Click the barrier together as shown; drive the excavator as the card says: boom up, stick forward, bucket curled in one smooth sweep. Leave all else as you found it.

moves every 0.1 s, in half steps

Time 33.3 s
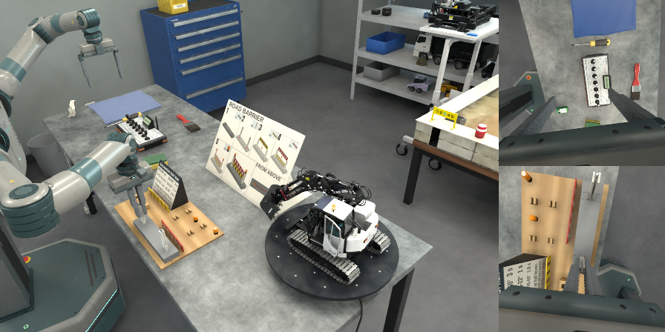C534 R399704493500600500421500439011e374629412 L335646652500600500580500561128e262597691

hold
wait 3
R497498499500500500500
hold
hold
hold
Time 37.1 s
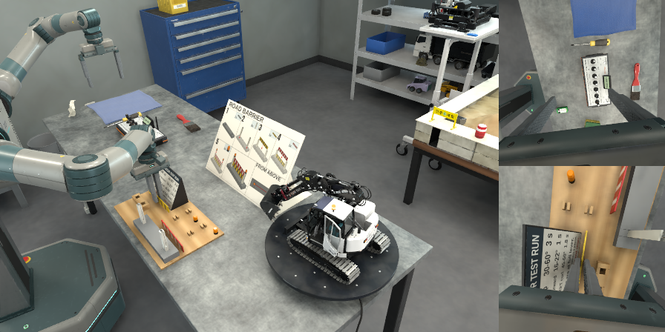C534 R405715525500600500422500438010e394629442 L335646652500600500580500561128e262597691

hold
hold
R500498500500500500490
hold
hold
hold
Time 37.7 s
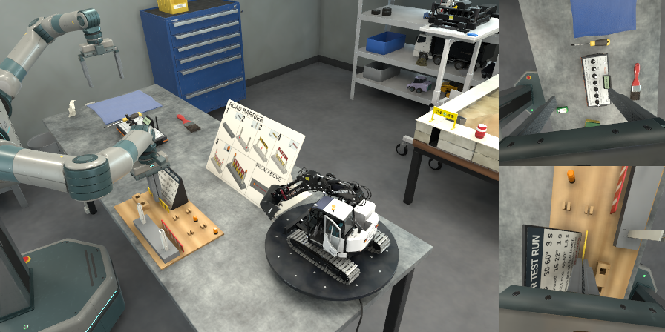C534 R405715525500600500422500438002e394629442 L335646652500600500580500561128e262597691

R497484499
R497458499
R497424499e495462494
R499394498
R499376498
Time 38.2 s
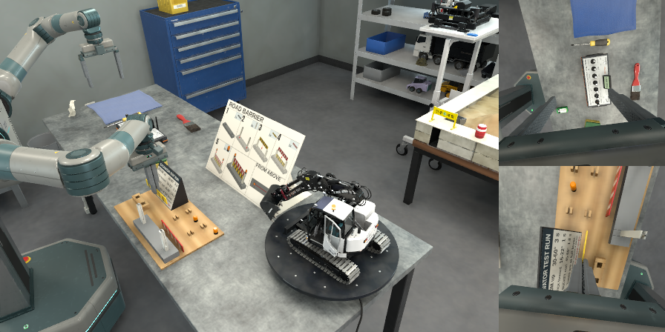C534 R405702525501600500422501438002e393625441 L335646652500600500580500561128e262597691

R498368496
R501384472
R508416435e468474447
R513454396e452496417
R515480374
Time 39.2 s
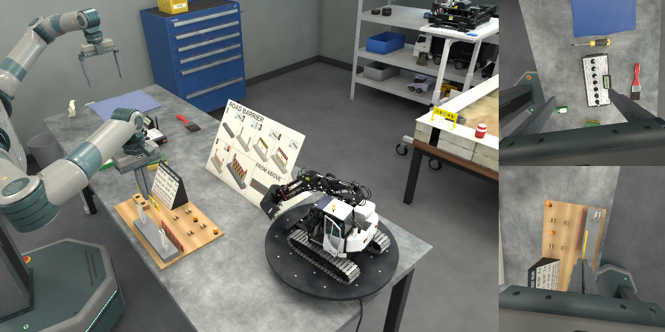C534 R410683486500600501421500438002e373624412 L335646652500600500580500561128e262597691

R512522410
R505528445
R502520474
hold
hold
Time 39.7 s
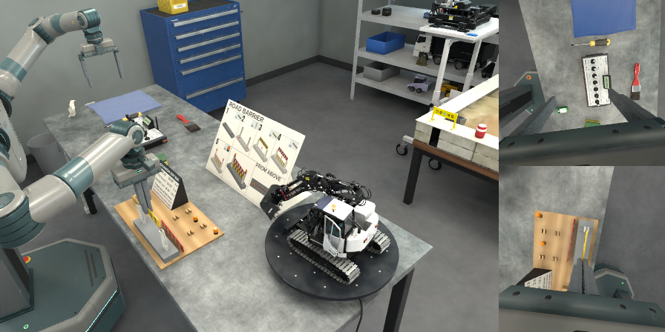C534 R412687477500600500421500438002e366629405 L335646652500600500580500561128e262597691

hold
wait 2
R498508501
R498518501
R498528501
R497528499
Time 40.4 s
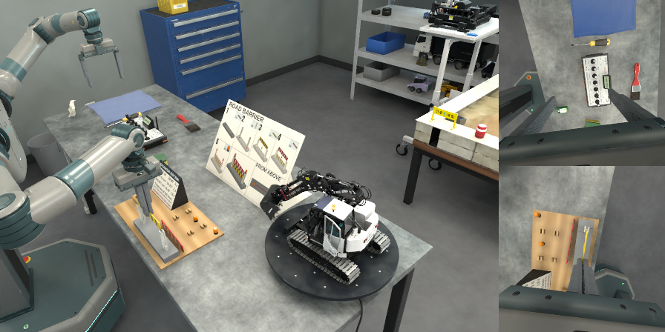C534 R412691477500600500421500438002e366629405 L335646651500600500580500561128e262597691

R497520499
hold
hold
R498498501
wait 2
R498518501
R498540501
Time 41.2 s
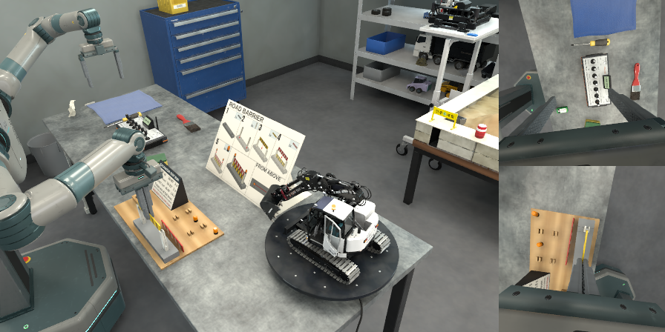C534 R412693477500600500421500438002e366630405 L335646651500600500580500561128e262597691

R498560501
R498564501e500504500
R498552501e503506501
R498536501e504502503
R497518499
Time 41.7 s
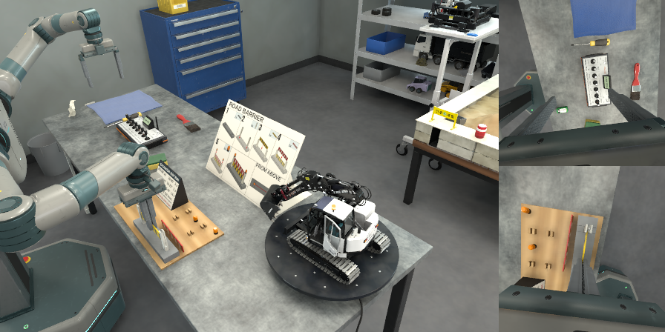C534 R412705477500600500421500438002e366632405 L335646651500600500580500561128e262597691

hold
R497502499
hold
hold
R500498500
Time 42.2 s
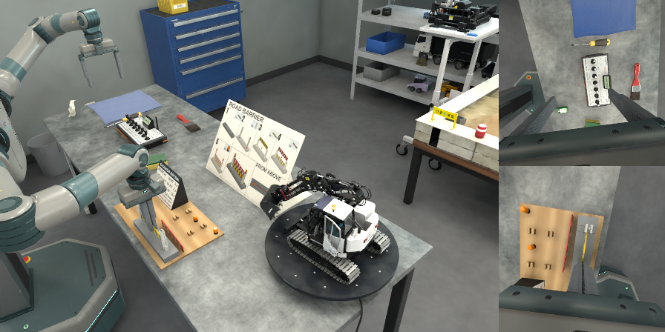C534 R412706477500600500421500438002e366632405 L335646652500600500580500561128e262596691

hold
hold
R497498499
R498498501
hold
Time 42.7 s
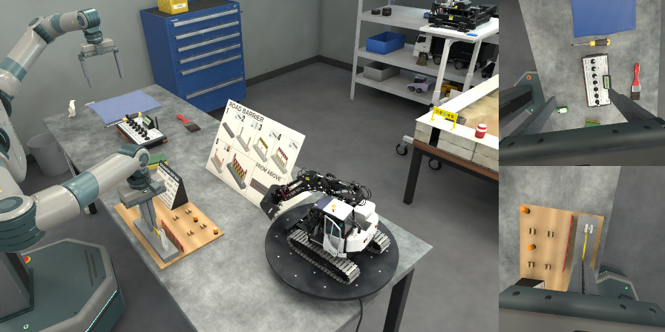C534 R412706477500600500421500438002e366632405 L335646651500600500580500561128e262596691

hold
hold
hold
R497498499500500500518
hold
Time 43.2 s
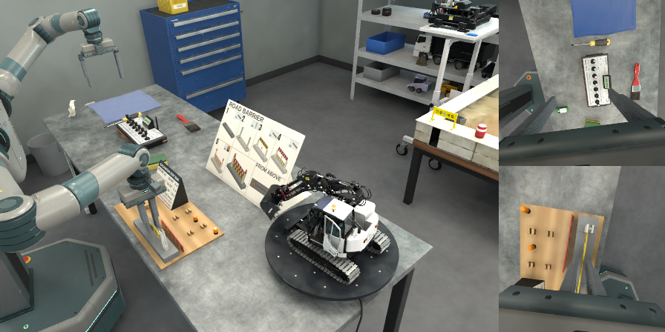C534 R412706477500600500421500438020e367632405 L335646651500600500580500561128e262596691

hold
hold
R498484501
R497458499
R499424498
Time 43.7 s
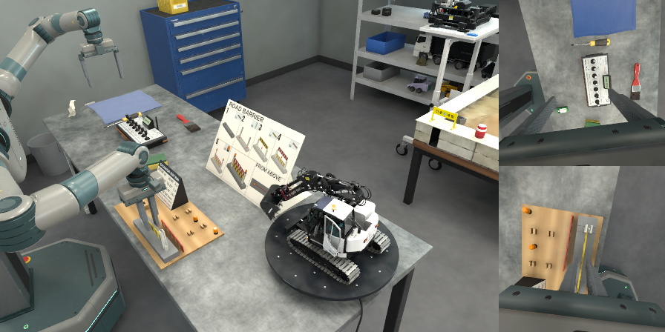C534 R412702477500600500421500438020e366631405 L335646651500600500580500561128e262596691

R500392500
R523390501500504500500
R564416505500508500500
R583476504500508500500
R573546502500506500500e532496531
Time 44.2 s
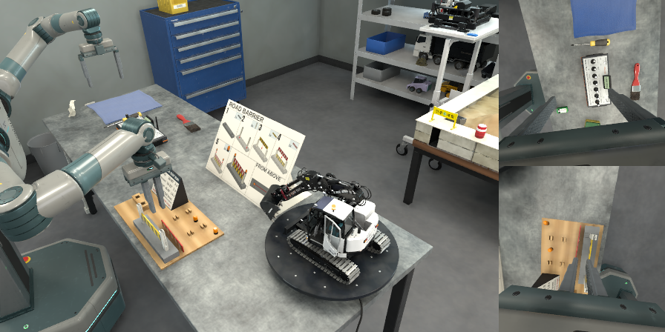C534 R421687477500600500419500441020e370627409 L335646652500600500580500561128e262596691

R546588501
R520598499499502498500
R504576500
R497544499
hold
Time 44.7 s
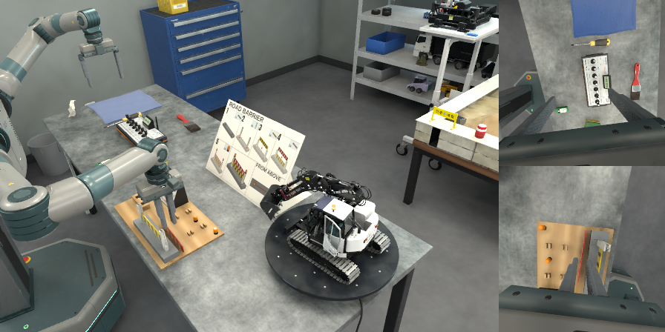C534 R425703477500600500418500442020e373630411 L335646651500600500580500561128e262597691

hold
hold
R486512516500500500493
R475524534
R467540545
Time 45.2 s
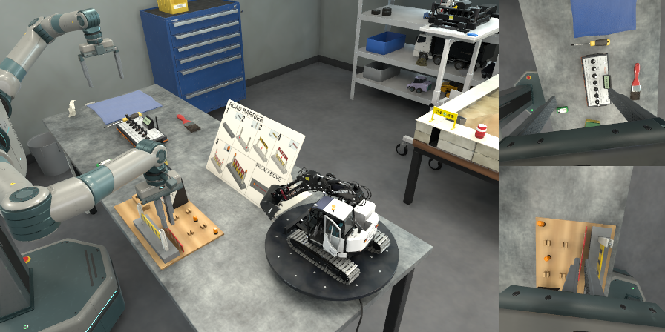C534 R423705480500600500418500442013e373630411 L335646651500600500580500561128e262597691

R469546544
R477550530
R488548515
R493534504
hold
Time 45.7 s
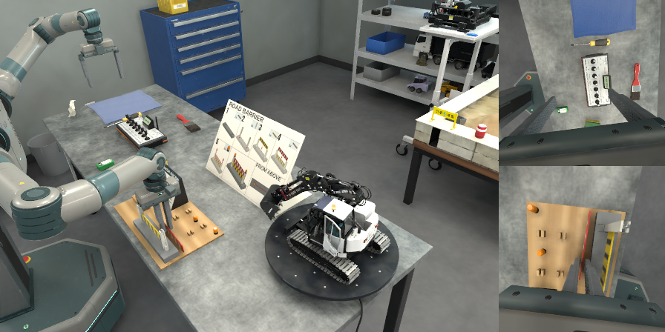C534 R420715485500600500418500442013e376633414 L335646651500600500580500561128e262597691

hold
hold
hold
hold
R500498500500500500487
hold
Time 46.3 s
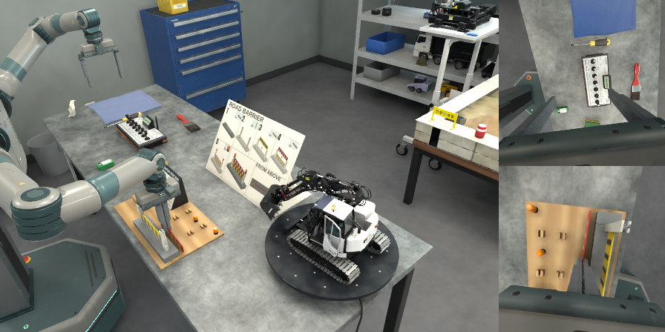C534 R420715485500600500418500442002e375633414 L335646651500600500580500561128e262597691

hold
R498498501
R498484501
R498458501
R498424501
R497394499e496470497
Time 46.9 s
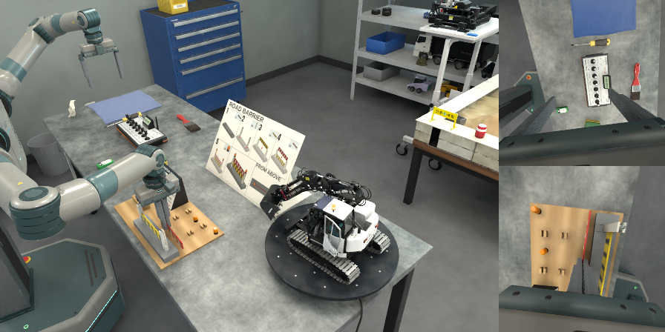C534 R420710485500600500418500442002e375632414 L335646651500600500580500561128e262597691

R496376500500500500500e497464499
R493368499e499462503
R470384500500498500500e490468494
R436418498500494500500
R414460496498492501500
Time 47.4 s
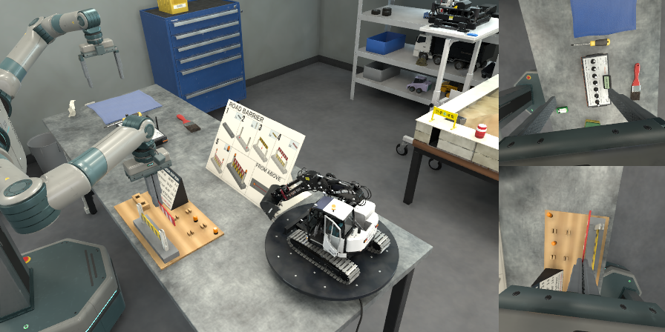C534 R416686485501600501419501441002e373625412 L335647652500600500580500561128e262597691

R420502495498492501500
R444520498
hold
R489510501
hold
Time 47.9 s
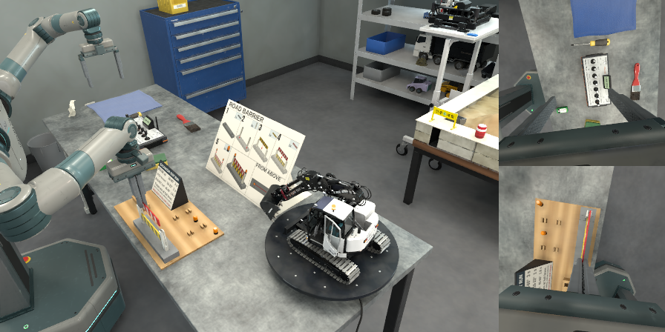C534 R406688485500600500421500439002e369627408 L335646651500600500580500561128e262597691

hold
hold
R498508501
R496518502
R496528500
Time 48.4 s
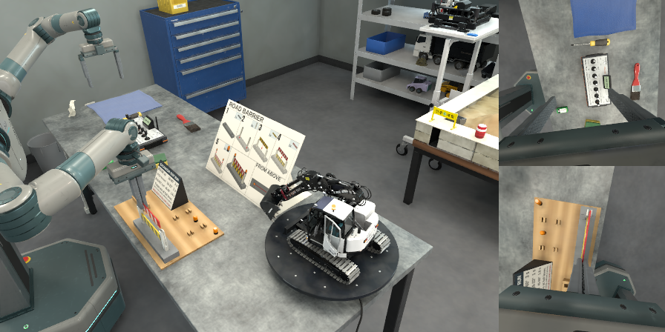C534 R406690485500600500421500439002e369627408 L335646651500600500580500561128e262597691

R497530499
R497522499
hold
R498502501
hold
hold
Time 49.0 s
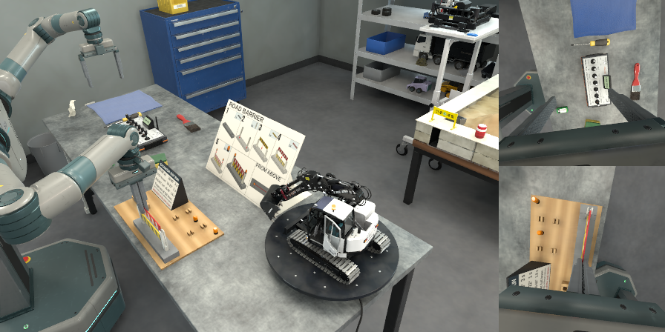C534 R405693485500600500421500439002e369629408 L335646651500600500580500561128e262597691

R498514501
R498530501
R497536499
R497530499
R497518499
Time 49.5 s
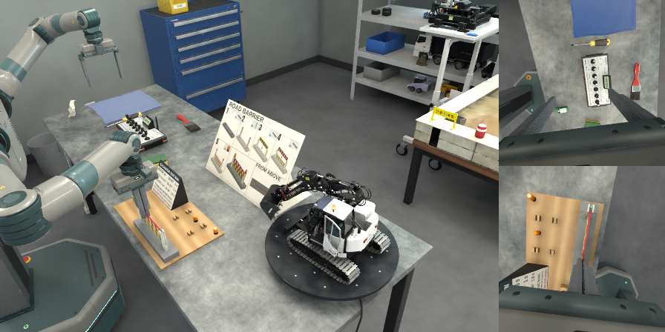C534 R405699485500600500421500439002e369630408 L335646651500600500580500561128e262597691

hold
hold
hold
R500498500
hold
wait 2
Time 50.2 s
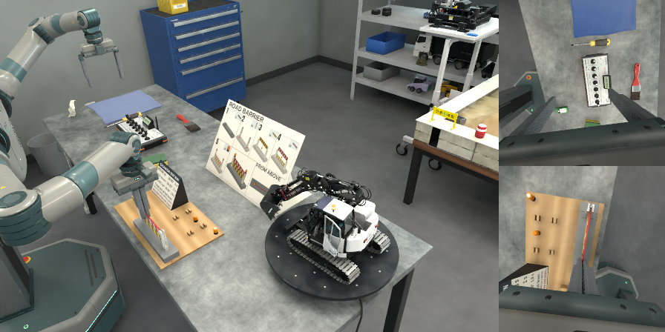C534 R406699485500600500421500439002e369630408 L335646652500600500580500561128e262597691

hold
hold
hold
hold
R497498499500500500526
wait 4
R498484501
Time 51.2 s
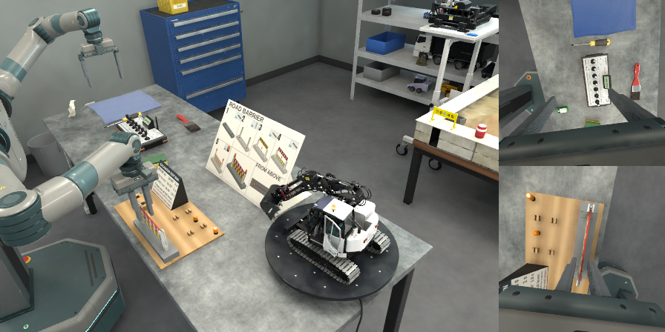C534 R405699485500600500421500439028e369630408 L335646651500600500580500561128e262597691

R498460501
R509432500
R524412499
R554422496
R588448495
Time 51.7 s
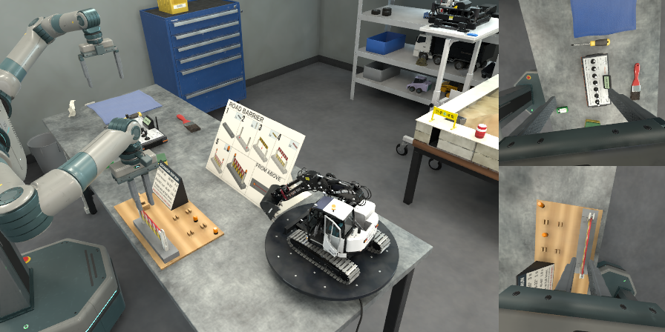C534 R409687484500600500421500439028e370627409 L335646651500600500580500561128e262597691

R613478492
R628494489e544482549
R630498490
R630498490
R630498490
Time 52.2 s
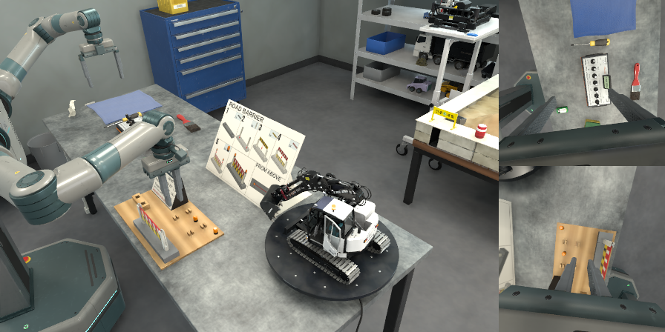C534 R435684483499600500421499439028e379624419 L335646651500600500580500561128e262597691

R630500490
R621514490
R605540490
R575572492e533520550
R540600495e518532526
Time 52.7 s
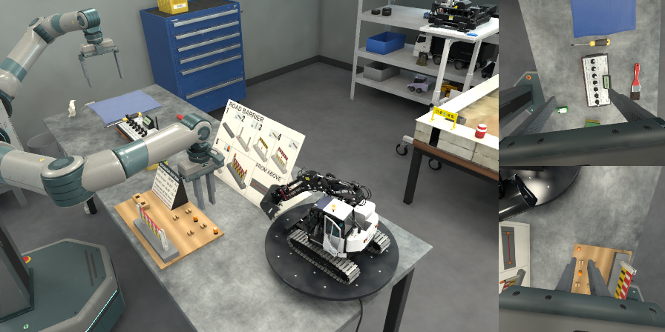C534 R459689481499600500421499439028e389624433 L335646652500600500580500561128e262597691

R515608499e507536510
R502598499
R499570498
hold
R498512501
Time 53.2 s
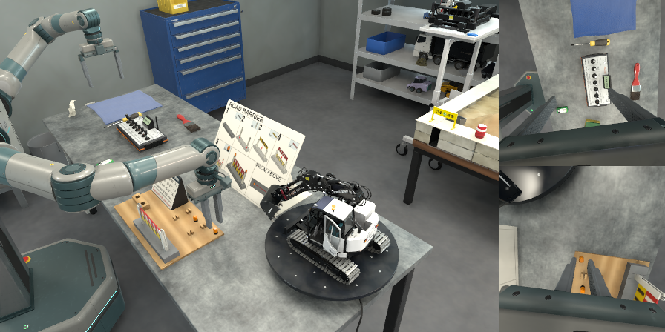C534 R461708480500600500421500439028e390631434 L335646651500600500580500561128e262597691

hold
hold
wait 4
R496496502
hold
hold
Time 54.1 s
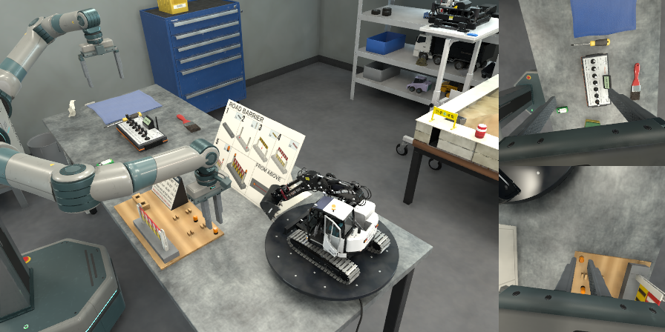C534 R461708481500600500421500439028e390631434 L335646651500600500580500561128e262597691

hold
R498514501
R498532501
R498546501
R498546501
R498532501
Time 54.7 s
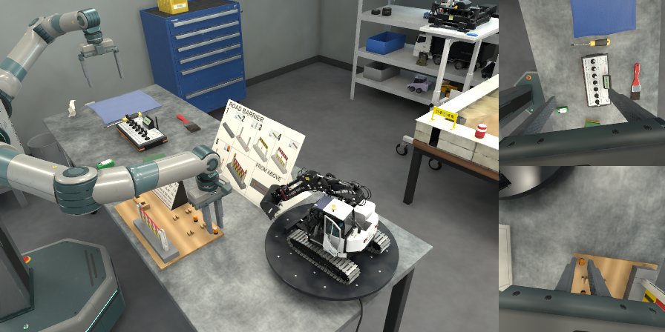C534 R461714481500600500421500439028e390633434 L335646651500600500580500561128e262597691

hold
hold
hold
hold
R497498499500500500472
hold
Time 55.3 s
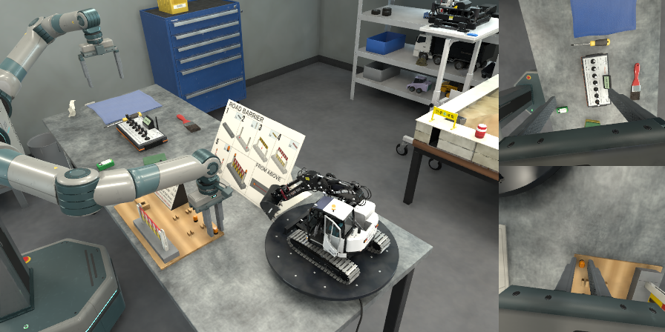C534 R461716481500600500421500439026e390634434 L335646651500600500580500561128e262597691

hold
hold
R500484500
R500460500
R498428501
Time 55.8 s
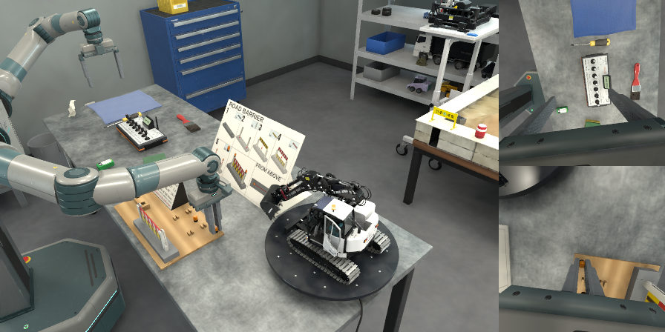C534 R461713481500600500421500439013e390634434 L335646651500600500580500561128e262597691

R496400500
R496380500
R497372499500500500500e498450505
R485380492e494452497
R464398478
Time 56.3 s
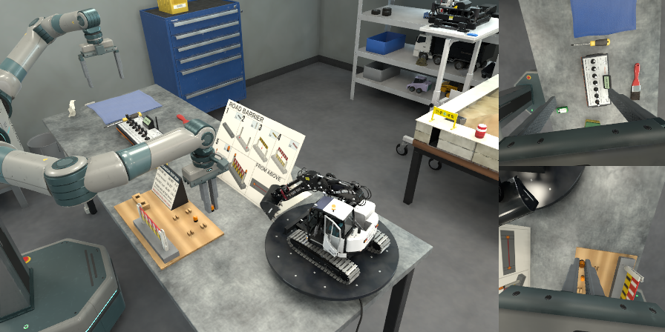C534 R460690480500600500421500439013e389625433 L335647652500600500580500561128e262597691

R437428458
R415458441
R400482431
R394496427
R392500428
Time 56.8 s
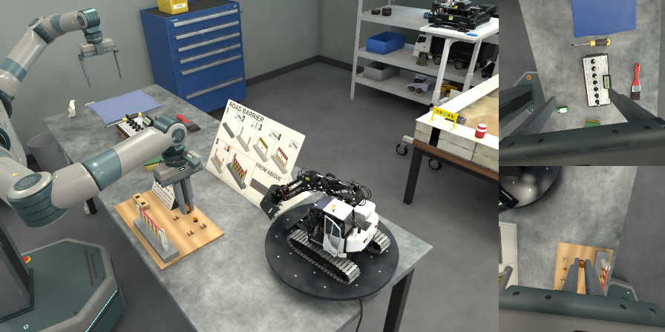C534 R442683468501600500421501439013e377625416 L335646651500600500580500561128e262597691

R392504428
R407512438
R431528455
R460532476
R481524490
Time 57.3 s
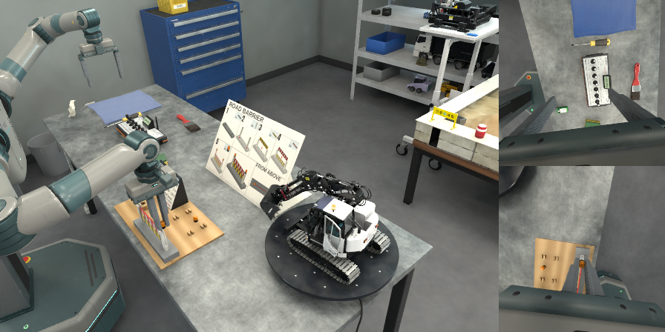C534 R427687457500600500421500439013e363631403 L335646651500600500580500561128e262597691

hold
hold
hold
R489498510
R484500517
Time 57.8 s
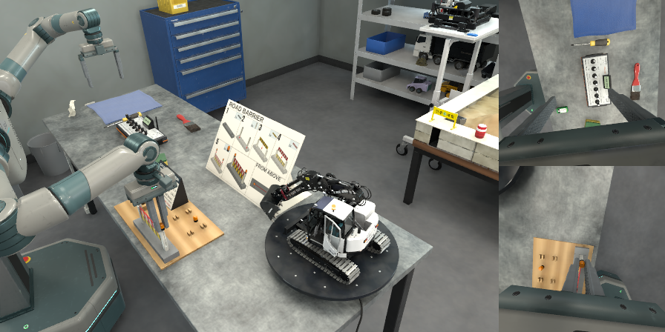C534 R426688458500600500421500439013e362631402 L335646651500600500580500561128e262597691

R482506521
R486512516
R489518510
R494520505
R496520502
